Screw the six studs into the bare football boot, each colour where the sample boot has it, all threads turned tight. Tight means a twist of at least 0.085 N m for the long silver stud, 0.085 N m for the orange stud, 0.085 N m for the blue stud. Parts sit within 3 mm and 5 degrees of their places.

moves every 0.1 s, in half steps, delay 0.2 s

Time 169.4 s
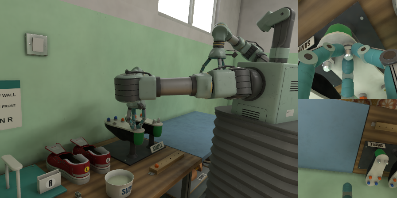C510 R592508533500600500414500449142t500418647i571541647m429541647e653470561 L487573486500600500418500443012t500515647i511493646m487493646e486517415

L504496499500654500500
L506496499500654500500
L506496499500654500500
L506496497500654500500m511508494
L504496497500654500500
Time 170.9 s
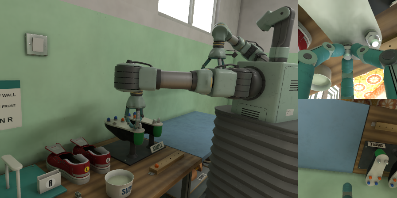C510 R592508533500600500414500449142t500418647i571541647m429541647e653470561 L487573486500600500579500562011t500514647i511493646m488493646e485508415

L504496497500564500500m510509493
hold
L504496497500510500500
hold
hold
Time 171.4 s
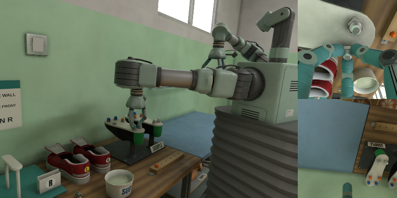C510 R592508533500600500414500449142t500418647i571541647m429541647e653470561 L487573486500600500600500508011t500514647i511493646m488493646e485506415

hold
L504492497500492500500t500492496i492506495m508507495
L504488497500476500500t500497499i497502499m503502499
L504488497500436500500t500501500i501500500m499500500
L504490497500396500500t500502500i502499500m498499500
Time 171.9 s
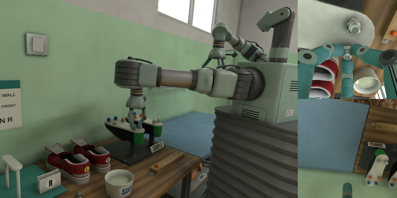C510 R592508533500600500414500449142t500418647i571541647m429541647e653470561 L487572486500600500599500511012t500514647i512493646m488493646e485506415

L504494499500364500500t500504500i503498500m496498500
L504496499500350500500t500505500i503497500m495497500
L504496499500344500500t500505500i504497500
L504496499500342500500i503498500m497498500
L502496500498340500500
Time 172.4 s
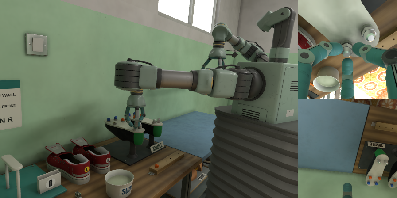C510 R592508533500600500414500449142t500418647i571541647m429541647e653470561 L487571485500600500551500586022t500519647i516490647m483491646e485509415

L504498499498340500500
L504496499500340500500
L504498499500346502500
L504504499500372502500e499508508
L502510500500406500500
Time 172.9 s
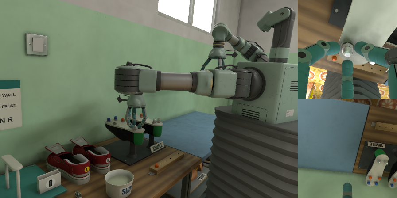C510 R592508533500600500414500449142t500418647i571541647m429541647e653470561 L487571486500600500459500591025t500520647i517489647m482490646e485512415

L502510500500444500500
hold
hold
hold
hold
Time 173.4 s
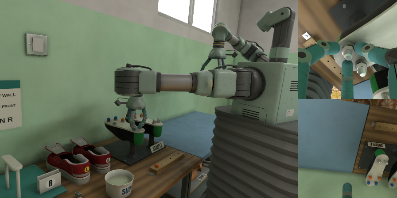C510 R592508533500600500414500449142t500418647i571541647m429541647e653470561 L487573486500600500425500566025t500520647i517489647m482490646e485513415

hold
L504496499500506500500t500495500i497502500m503502500
L504496499500512500500i496503500m504502500
L504496499500528500500t500495500i496503500m504502500
L504496497500540500500t500497500i496503500m504502500
L504498497500552500500t500500499i495503500m504502500
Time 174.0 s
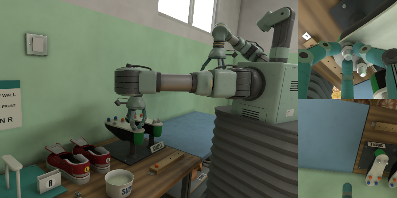C510 R592508533500600500414500449142t500418647i571541647m429541647e653470561 L487573486500600500431500572017t500516647i514492647m486492646e485512415

L504496497500556500500m504502500
L504498499500558500500t500500499i500500499m504503500
L504496499500558500500t500495498i495503497m504502498
L504498499500558500500t500487495i487509492m512506492
L502496500500556500500t500485493i482511489m516508489
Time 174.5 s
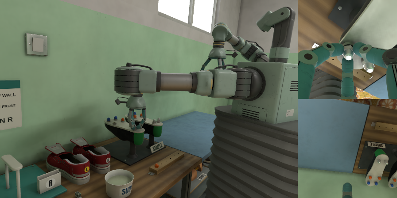C510 R592508533500600500414500449142t500418647i571541647m429541647e653470561 L488573485500600500458500591014t500517647i512492647m488494647e485512415

L502496500500556500500i483511490
L504496499500558500500t500486493i483512489m516508490
L504496499500558502500t500484492i482514487m519509488
L504496499500556502500t500483491i481516486m521510486
L504496499500546500500t500482490i480517484m523510485
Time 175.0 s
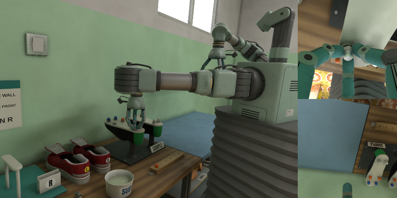C510 R592508533500600500414500449142t500418647i571541647m429541647e653470561 L487573485500600500499500600011t500515646i510492646m488495646e485511415

L504496499500536500500i481517485
L504496499500526500500i481518485m523508485
L504496499500522500500
L504496499500520500500
L504496499500496500500t500482491i482520485m524507485
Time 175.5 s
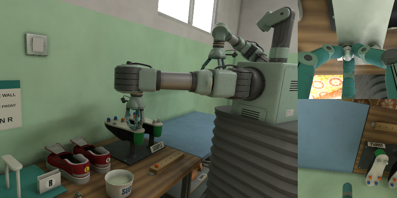C510 R592508533500600500414500449142t500418647i571541647m429541647e653470561 L487573485500600500520500598011t500515646i509491646m488496646e485510415

hold
Li483521485
hold
hold
L504494499500496500500t500488494i487511491m516506491
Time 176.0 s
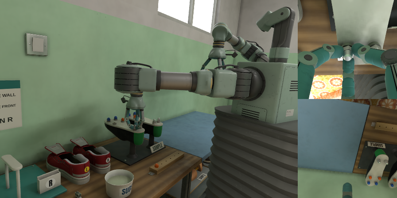C510 R592508533500600500414500449142t500418647i571541647m429541647e653470561 L487573485500600500518500598011t500515646i510492646m488495646e485510415

L504488499500490500500t500497499i497503498m504501498
L508470497500474500500t500501500i501500500m499499500
L517452489500456500500t500502500i502499500m498499500
L545448467500444502500t500503500i502499500m497498500
L576462442500436502500t500504500i504498500m495497500
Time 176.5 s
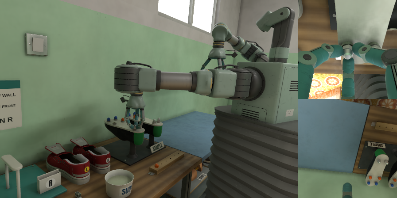C510 R592508533500600500414500449142t500418647i571541647m429541647e653470561 L488569485500600500503500600014t500517646i511491646m487494646e485510415

L603488421500434500500i506498500m496497500
L616516411500434500500i505499500m497497501
L608556416500432500500
L592592431500432500500i502501500
L569624449500432498500
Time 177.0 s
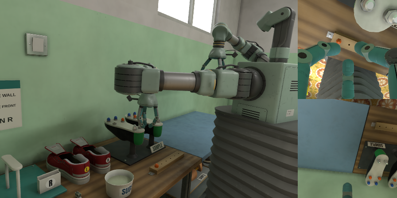C510 R592508532500600500414500449142t500418647i571541647m429541647e653470561 L505569472499600500464500593024t500520646i517489647m483491647e487511404

L551642464500432498500m500499500
L534638474500432498500
L525624482500434500500
L518596487500448500500
L513568492500466500500e500526512
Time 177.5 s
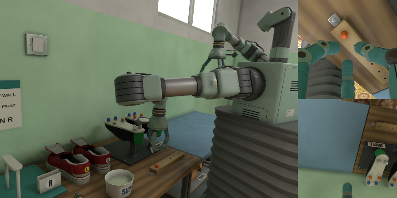C510 R592508533500600500414500449142t500418647i571541647m429541647e653470561 L515595464500600499427500568025t500520646i518490646m482490647e488520401

L509538494500482500500e500514510
Le499506506
hold
L502500500
hold
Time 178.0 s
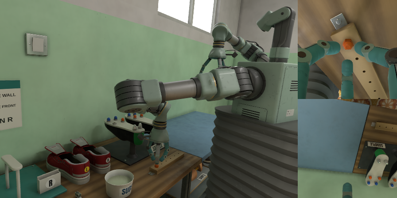C510 R592508533500600500414500449142t500418647i571541647m429541647e653470561 L516604463500600499417501556025t500520646i518490646m482490647e488523403

hold
L502512500
L504526499
L504532499
L504528499
L502518500
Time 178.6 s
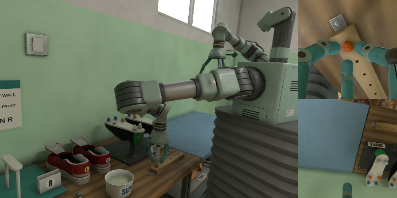C510 R592508533500600500414500449142t500418647i571541647m429541647e653470561 L516608463500600499417501556025t500520646i518490646m482490647e488525404

hold
hold
hold
Lt500496500i497502500m504502500
Lt500495500i496502500m504503500
Li496502500m505503500
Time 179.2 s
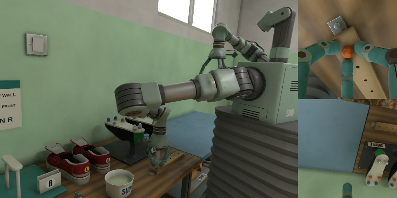C510 R592508533500600500414500449142t500418647i571541647m429541647e653470561 L516610464500600499417501556022t500519647i517491647m484490647e488526404

Lt500495500i496502500m505503500
Lt500495500i496502500m505503500
Lt500501500i498501500m505503500
Lt500498499i496502498m504502498
Lt500494496i492505495m507504495
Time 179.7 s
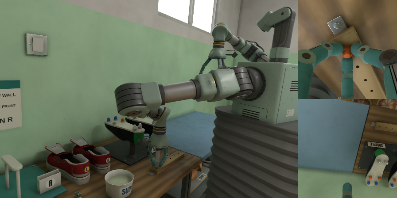C510 R592508533500600500414500449142t500418647i571541647m429541647e652470561 L516610464500600499417501556014t500515647i514492647m488493648e488526404

Lt500490495i488506493m511506493
Li489506494
hold
hold
hold
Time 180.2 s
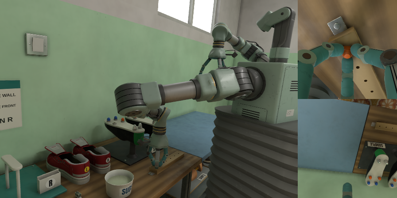C510 R592508533500600500414500449142t500418647i571541647m429541647e652470561 L516610463500600499417501556012t500514646i512493646m489494646e489526404

hold
L502496500
L502486500
L502472500500494500500
L502446500500470502500
L500418500500442502500
L497382505500414500500
L489354510500398500500
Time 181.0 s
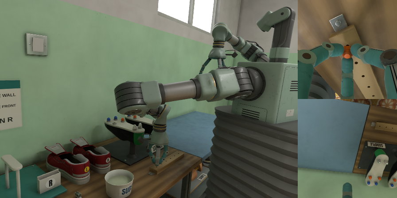C510 R592508533500600500414500449142t500418647i571541647m429541647e653470561 L516604464500600499411500546012t500514646i512493646m489494646e488524403

L480338515500388500500
L469336523500384500500e494450503
L445354539500382500500
L420378557500382500500
L395416577500382500500
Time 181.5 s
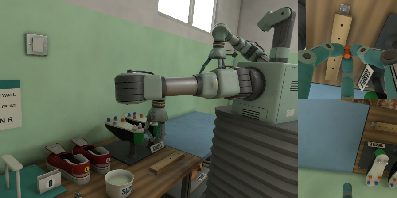C510 R592508533500600500414500449142t500418647i571541647m429541647e653470561 L509573468500600500405500468012t500514646i512493646m489494646e488515401

L378452590500382500500
L369478595500380500500
L364490598500380500500
L362496599500382502500
L364498598500382502500i491507494m510506494
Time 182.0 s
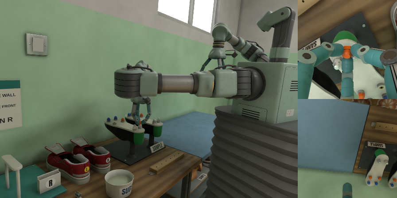C510 R592508533500600500414500449142t500418647i571541647m429541647e652470561 L487565484501600500451500413012t500514646i512493646m489494646e485514414

L376498588500382502500
L393498578500382502500
L418498557498382502500
L442498542499388504500
L467498523499416504500
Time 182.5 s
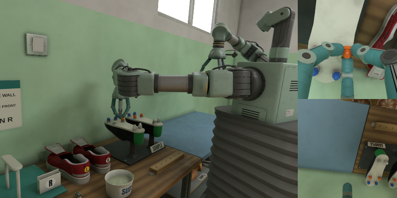C510 R592508533500600500414500449142t500418647i571541647m429541647e653470561 L464565501502600500528500404011t500514646i513493646m489494646e485515434

L485498510
hold
hold
L502498500
hold
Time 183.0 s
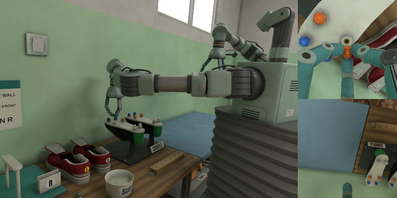C510 R592508533500600500414500449142t500418647i571541647m429541647e653470561 L459565504500600500560500420011t500514646i513493646m489494646e486516439

L504500499502500500500
L502512500502494500500
L502526500500488500500
L502532500500484500500
L502528500500484500500
L502522500500488500500
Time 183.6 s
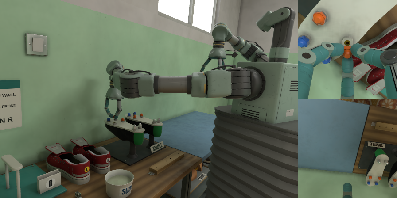C510 R592508533500600500414500449142t500418647i571541647m429541647e653470561 L459569504501600500565500424011t500514646i513493646m489494646e486518439

L502514500
L504508499500502500500
L504504499500516502500
L504500499500556502500
L504498501500598500500i490505495
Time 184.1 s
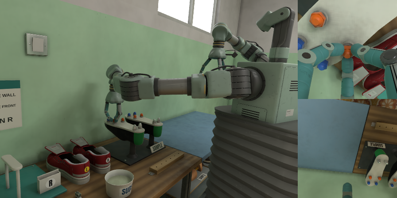C510 R592508533500600500414500449142t500418647i571541647m429541647e653470561 L459572504500600500564500424011t500514646i512494646m489494646e487521439

L504498501500630500500
L504498501500646500500
L506498501500652500500
L506498501500654500500
L506498499500654500500
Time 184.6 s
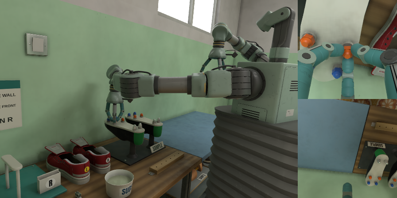C510 R592508533500600500414500449142t500418647i571541647m429541647e653470561 L459572505500600500484500401011t500514646i512493646m488494646e486517439

L506498499500654500500i492506495
L506498499500654500500
L506498499500654500500
L506498499500656500500
L506498497500656500500
